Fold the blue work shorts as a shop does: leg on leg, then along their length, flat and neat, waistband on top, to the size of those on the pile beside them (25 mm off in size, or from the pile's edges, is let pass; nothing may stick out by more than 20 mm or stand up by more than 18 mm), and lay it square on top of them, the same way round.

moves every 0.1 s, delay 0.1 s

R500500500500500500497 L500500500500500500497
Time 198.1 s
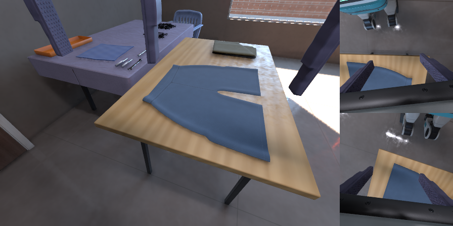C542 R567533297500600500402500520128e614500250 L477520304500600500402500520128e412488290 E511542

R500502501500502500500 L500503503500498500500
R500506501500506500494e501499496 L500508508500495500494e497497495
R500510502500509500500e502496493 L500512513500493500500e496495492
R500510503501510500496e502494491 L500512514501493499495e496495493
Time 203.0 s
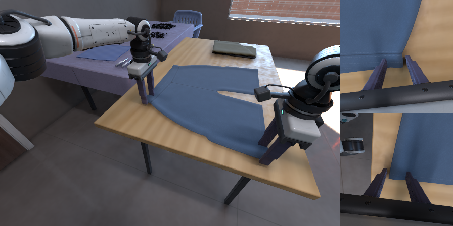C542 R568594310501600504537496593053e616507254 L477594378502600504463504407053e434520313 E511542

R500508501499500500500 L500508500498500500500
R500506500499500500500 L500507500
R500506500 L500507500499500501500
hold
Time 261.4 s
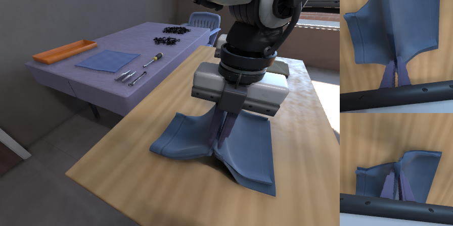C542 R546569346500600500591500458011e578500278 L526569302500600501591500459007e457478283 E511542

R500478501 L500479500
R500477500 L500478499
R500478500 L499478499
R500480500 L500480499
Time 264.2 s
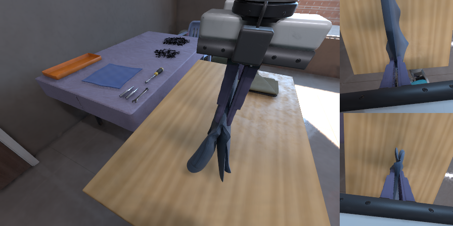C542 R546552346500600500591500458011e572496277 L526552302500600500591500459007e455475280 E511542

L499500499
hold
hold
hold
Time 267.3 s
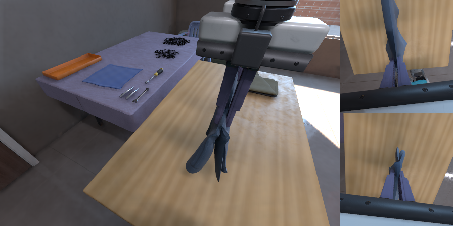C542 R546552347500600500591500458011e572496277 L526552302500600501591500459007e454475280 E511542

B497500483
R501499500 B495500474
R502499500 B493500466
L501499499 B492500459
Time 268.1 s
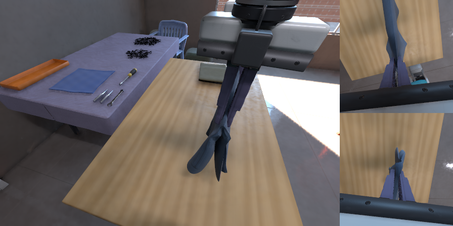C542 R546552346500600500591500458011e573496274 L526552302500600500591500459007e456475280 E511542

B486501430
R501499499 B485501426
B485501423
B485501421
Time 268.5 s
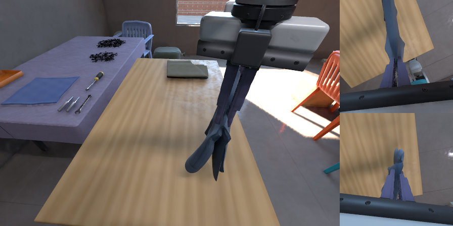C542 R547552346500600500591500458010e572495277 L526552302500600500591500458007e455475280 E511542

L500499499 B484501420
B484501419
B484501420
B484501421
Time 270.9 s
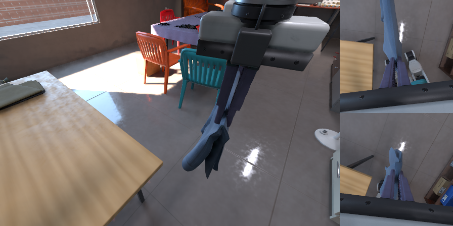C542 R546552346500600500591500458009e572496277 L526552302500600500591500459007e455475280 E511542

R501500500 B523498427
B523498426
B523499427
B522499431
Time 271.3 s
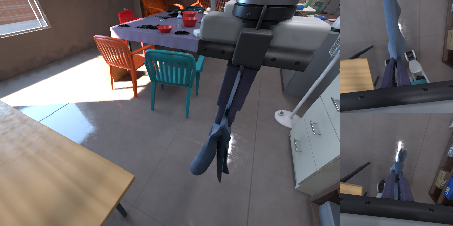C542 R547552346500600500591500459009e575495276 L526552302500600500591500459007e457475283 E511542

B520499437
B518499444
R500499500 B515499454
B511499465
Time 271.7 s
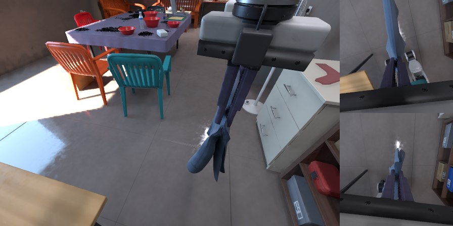C542 R547552346500600500591500458009e572495277 L526552302500600500591500459007e455475280 E511542

R499499500 B507500477
R498499500 L499499499 B503500489
L498499499 B506500498
B516500501
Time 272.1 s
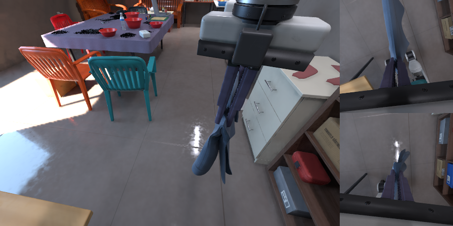C542 R546552346500600500591500458009e572496277 L526552302500600500591500459007e455475280 E511542

B529500501
B541500500
L500501502 B551500499
B558500499
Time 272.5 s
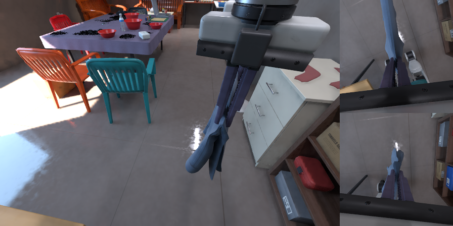C542 R546552347500600500591500459009e572496277 L526552302500600500591500459007e455475280 E511542

B561500500
L500500500 B561500500
B558500500
B552500500
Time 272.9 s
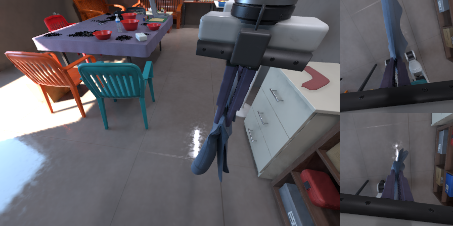C542 R546552346500600500591500459009e572496277 L526552302500600500591500459007e454475280 E511542

B544500500
B533500500
B520500500
B508500500
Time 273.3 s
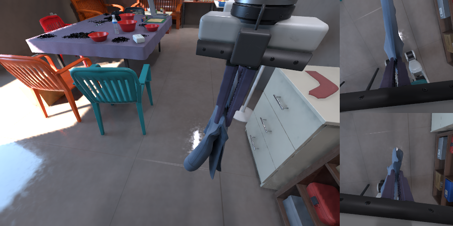C542 R546552346500600500591500458009e572496276 L526552302500600500591500459007e454475280 E511542

B502500503
B503500509
B508500517
B512500524
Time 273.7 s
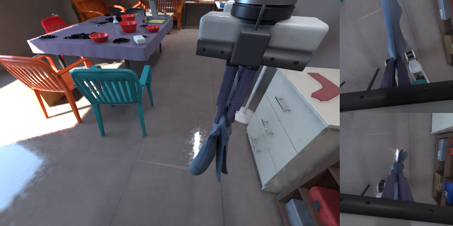C542 R546552347500600500591500459009e572496277 L526552302500600500591500459007e454475281 E511542

R499500502 B515501530
B518501535
B521501541
L499500500 B524501548
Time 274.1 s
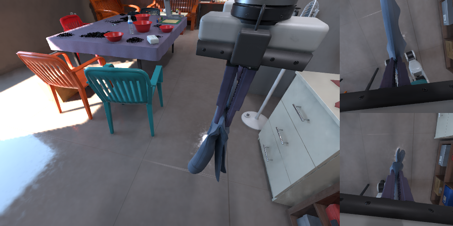C542 R546552347500600500591500458009e572496277 L526552302500600500591500459007e454475280 E511542

R500500501 B527501553
B529501558
B530502563
B532502567
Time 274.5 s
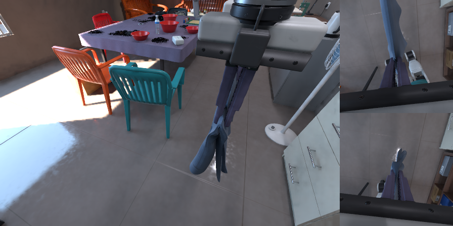C542 R546552347500600500591500458009e571496277 L526552302500600500591500458007e454475280 E511542

B534502570
R499500501 B536502574
L499500500 B538503577
L499499500500499500500 B539503579
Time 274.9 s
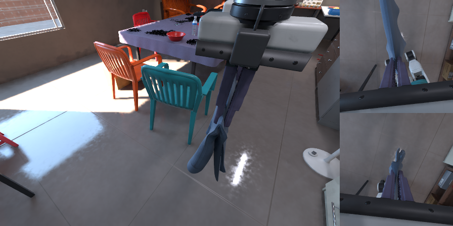C542 R546552347500600500591500458009e571496277 L526552302500600500591500458007e454475280 E511542

L499499500 B539503581
B540503582
B540503582
L499500500 B540503583
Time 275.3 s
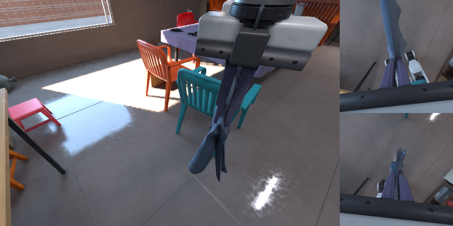C542 R546552347500600500591500458009e571496277 L525552302500600500591500459007e454475280 E511542

B540503583
B540503581
B539503579
B538503577
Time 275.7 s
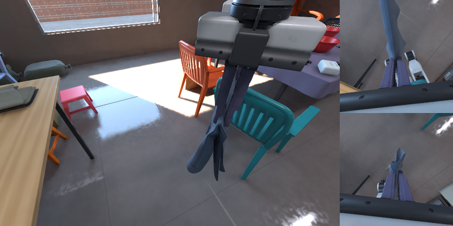C542 R546552347500600500591500458009e571496277 L525552302500600500591500459007e454475280 E511542

B537502575
B535502572
B533502569
B531502564
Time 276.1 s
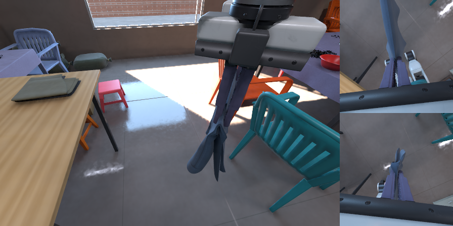C542 R546552347500600500591500458008e571496277 L525552302500600500591500459007e454475280 E511542

B529502559
B527502555
B524501550
L500499499 B521500544
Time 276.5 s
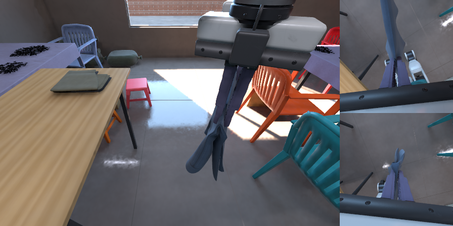C542 R546552347500600500591500458008e570496280 L525552302500600500591500459007e453475281 E511542

R501499499 B518500538
B516501531
R501499500 B513501525
B509500519
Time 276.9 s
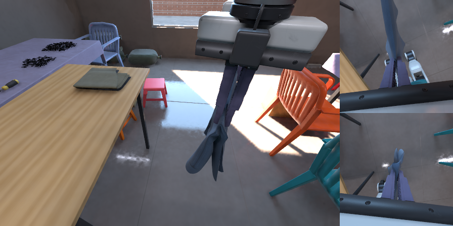C542 R546552347500600500591500458008e571496279 L526552302500600500591500459007e453475281 E511542

L501500499 B505500512
R501499499 B503500505
B504500501
B511500500
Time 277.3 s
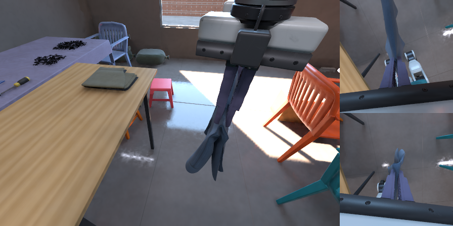C542 R546552347500600500591500458008e572496277 L526552302500600500591500459007e454475280 E511542

B521500500
L500500501 B531500500
B539500500
B546500500
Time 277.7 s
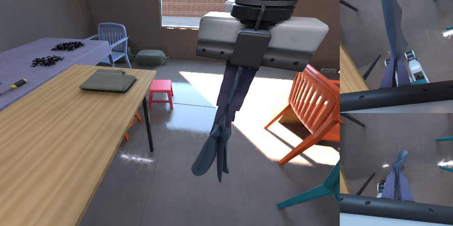C542 R546552347500600500591500458008e572496279 L526552302500600500591500459007e455475283 E511542

B553500500
B558500500
B562500500
B565500500
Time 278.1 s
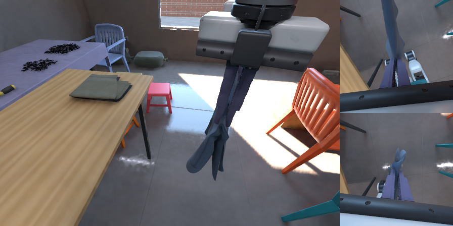C542 R546552347500600500591500458008e572496277 L526552302500600500591500459007e454475280 E511542

B567500500
B568500500
B566500500
B564500500
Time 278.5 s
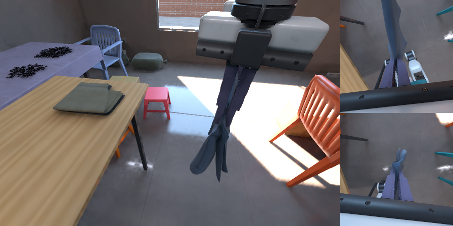C542 R546552347500600500591500458008e573496281 L526552302500600500591500459007e455475284 E511542

B560500500
B555500499
B549500499
B542500500
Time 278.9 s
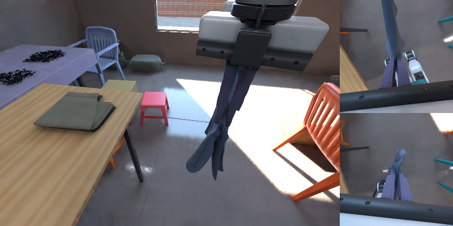C542 R546552347500600500591500458008e572496277 L526552302500600500591500459007e454475280 E511542

B534500500
B526500500
B517500500
B508500500
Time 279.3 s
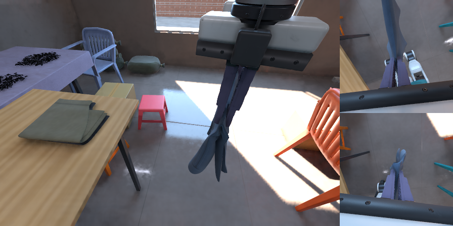C542 R546552347500600500591500458008e572496277 L526552302500600500591500459007e454475280 E511542

hold
hold
hold
hold
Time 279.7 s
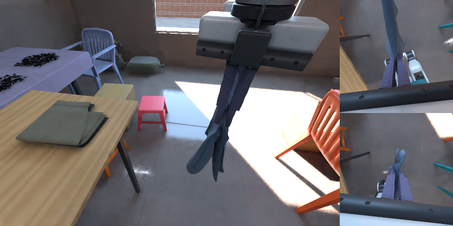C542 R546552347500600500591500458008e572496277 L526552302500600500591500459007e454475280 E511542

R500500500 L500500500
E510499
E536498
E567495
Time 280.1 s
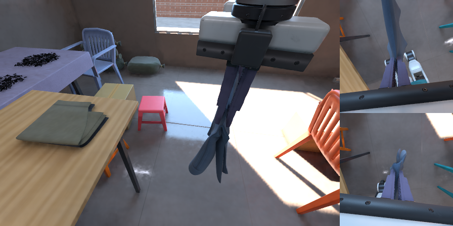C542 R546552346500600500591500458008e572496277 L526552302500600500591500459007e454475280 E511542

E592494
E597493
E582494
E551496
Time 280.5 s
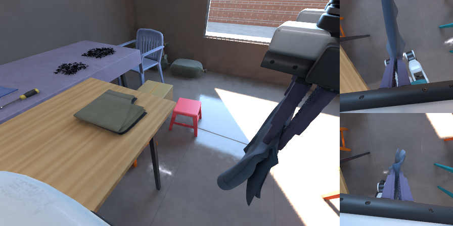C541 R583552324500600500571500430008e583496249 L549552289500600500572500430007e474475292 E531541

hold
hold
hold
hold
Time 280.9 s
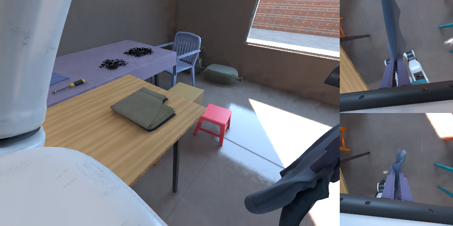C540 R598553307500600500558500419008e585496234 L558553279500600500559500419007e485475295 E541540

hold
hold
hold
B504500500
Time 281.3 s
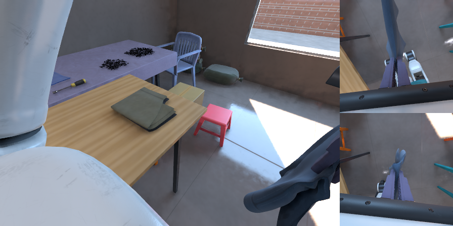C540 R598553307500600500558500418008e585496234 L558553279500600500558500419007e485475296 E541540

B517500500
B533500500
B546500500
B552500500
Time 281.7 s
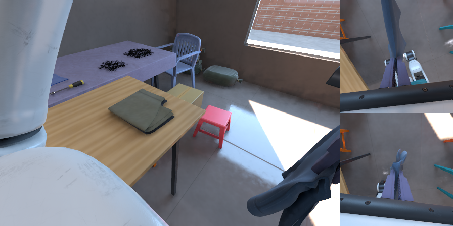C540 R598552307500600500558500418008e586496234 L558552279501600500558500419007e486476296 E541540

B551500500
B544500500
B532500500
B515500500
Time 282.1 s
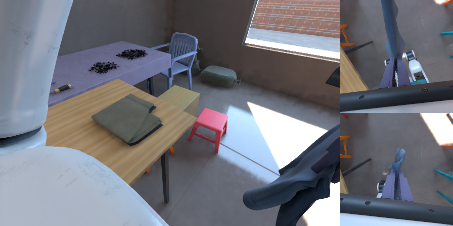C540 R598553307500600500558500418008e585496234 L558553279500600500558500419007e485475295 E541540

B504500503
B501500510
B505500519
B510500528
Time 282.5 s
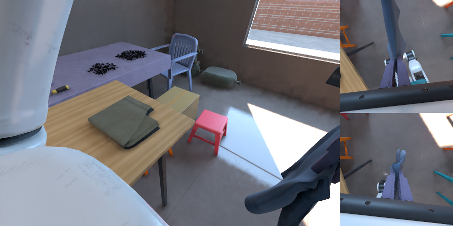C540 R598552307500600500558500418008e586496235 L558552279500600500558500419007e486476296 E541540

R500500502 B514501536
L499500501 B517501544
B520501552
R500500501 B522501559
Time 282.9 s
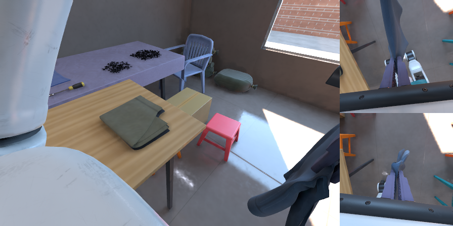C540 R598552307500600500558500418008e585496234 L558553279500600500558500419007e485475296 E541540

B523501564
B525501569
L499499500 B527502573
R500500501 B528502576
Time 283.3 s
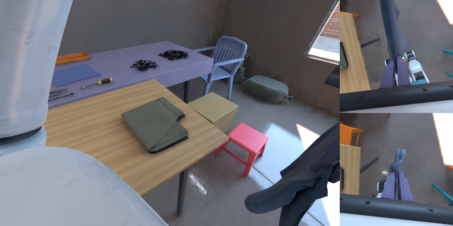C540 R598553307500600500558500418008e585496235 L558553279500600500558500419007e485475296 E541540

B528502578
B528502580
B529502580
B529502579
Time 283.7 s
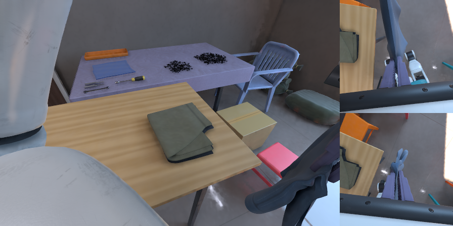C540 R598553308500600500558500418008e585497235 L558553279500600500558500419007e485475296 E541540

B528502577
B527502574
B525502570
B523502565
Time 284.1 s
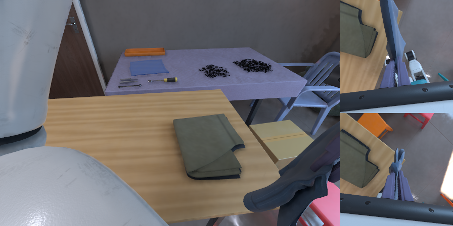C540 R598553307500600500558500418008e585497238 L558553279500600500558500419007e484475297 E541540

B522501559
B520501553
B517501546
B513500538
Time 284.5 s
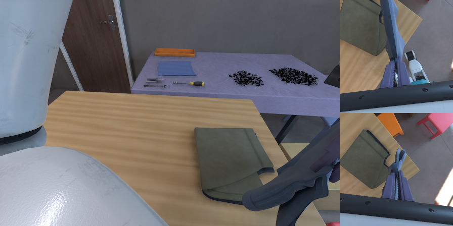C540 R598553307500600500558500418008e585497237 L558553279500600500558499419007e484475296 E541540

R500499499 B510500530
L500499498 B508500522
B505500513
R501499499
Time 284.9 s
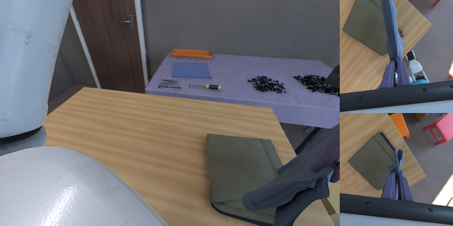C540 R598553307500600500558500418008e585496235 L558553279500600500558500419007e485475296 E541540

hold
hold
L500500500
R500500501
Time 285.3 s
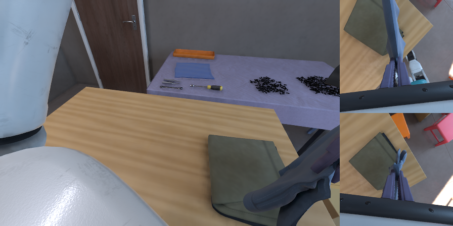C540 R598552307500600500558500418008e586496234 L558552279500600500558500419007e485475296 E541540

hold
hold
L500500500 E498501
E482505
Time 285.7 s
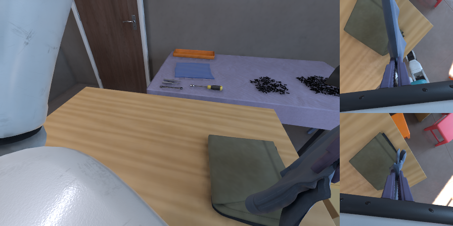C540 R598553307500600500558500418008e585496234 L558553279500600500558500419007e485475296 E541540

E453512
E420519
E395525
E387527
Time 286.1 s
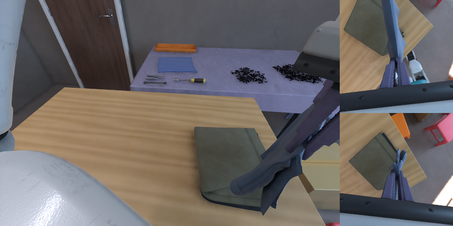C542 R584552323500600500570500429008e584496249 L549552288500600500571500430007e475475293 E532542

E399524
E428517
hold
hold
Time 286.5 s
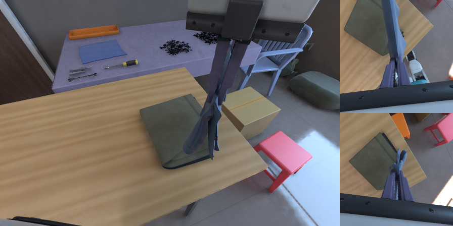C548 R540550350500600500593500463008e569494282 L522550305500600500593500464007e452473279 E508548

hold
hold
hold
hold
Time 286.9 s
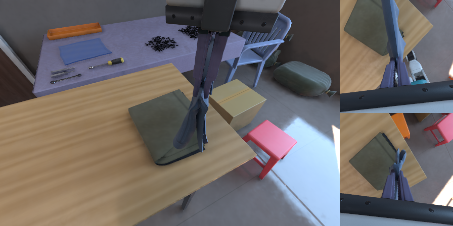C549 R529549353500600500596500472008e564493288 L515550307500600500596500472007e448472275 E503549

hold
hold
hold
hold
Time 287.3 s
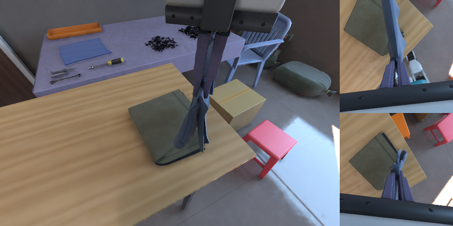C549 R529549353500600500596500472008e564493288 L515550307500600500596500472007e448472275 E503549

hold
hold
hold
hold
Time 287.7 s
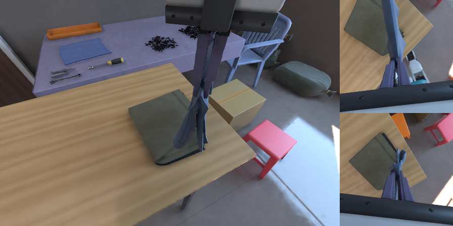C549 R529549353500600500596500472008e564493288 L515550307500600500596500472007e448472275 E503549

hold
hold
hold
hold
hold
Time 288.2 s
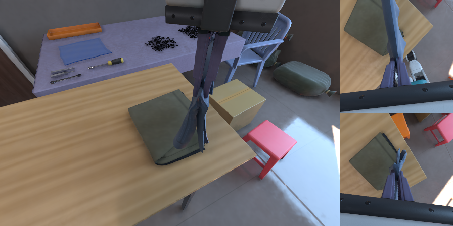C549 R529549353500600500596500472008e564493288 L515550307500600500596500472007e448472275 E503549

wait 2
B500500498
B498500492
B497500484
B495500475
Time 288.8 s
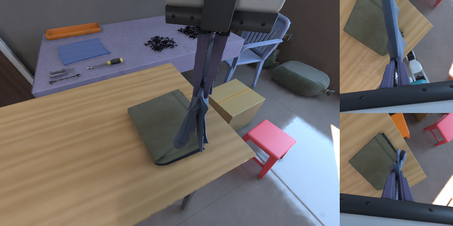C549 R529549353500600500596500472008e565493288 L515550307500600500596500472007e448472275 E503549

R501499500 B494500467
B492500459
R501499499 L501499499 B491501452
R501499499 B489501445
